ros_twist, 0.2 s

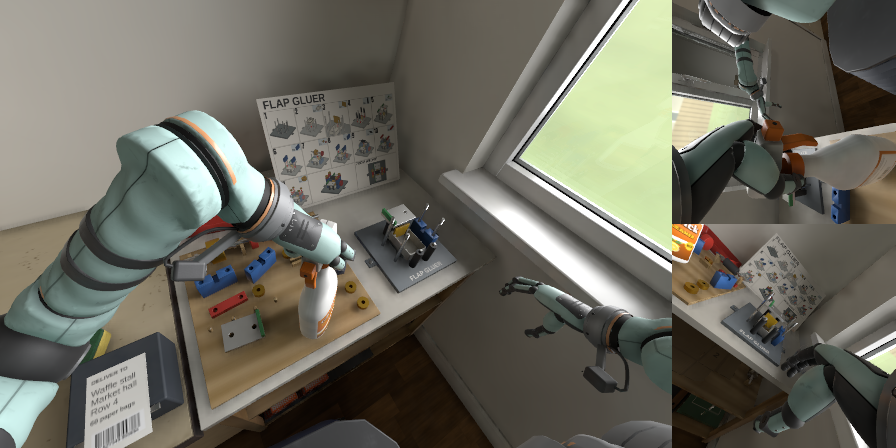R 235 -466 819, 17 -1 -98, 98 -8 18, 64, tips 13 1 105, 18 78 105, 4 77 105. L 383 -112 959, 34 -25 -91, 60 80 0, 25, tips 14 -19 104, 18 -57 105, 4 -57 105. Base. Head -22 36. Camera 202 -35 1259, 58 -30 -76, -36 -93 9

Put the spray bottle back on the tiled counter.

right_twist: {linear: {x: 0.000, y: 0.000, z: 0.000}, angular: {x: 0.00, y: 0.00, z: 0.00}}
right_gripper: {position: 0.064}
right_thumb: {thumb_x: 0.000, thumb_y: 0.000, thumb_z: 0.000}
right_index: {index_x: 0.000, index_y: 0.000, index_z: 0.000}
right_middle: {middle_x: 0.000, middle_y: 0.000, middle_z: 0.000}
left_twist: {linear: {x: 0.000, y: 0.001, z: 0.015}, angular: {x: 0.00, y: 0.00, z: 0.00}}
left_gripper: {position: 0.011}
left_thumb: {thumb_x: 0.000, thumb_y: 0.000, thumb_z: 0.000}
left_index: {index_x: 0.000, index_y: 0.000, index_z: 0.000}
left_middle: {middle_x: 0.000, middle_y: 0.000, middle_z: 0.000}
cmd_vel: {linear: {x: 0.000, y: 0.000}, angular: {z: 0.00}}
head: {pan: 0.00, tilt: 0.00}
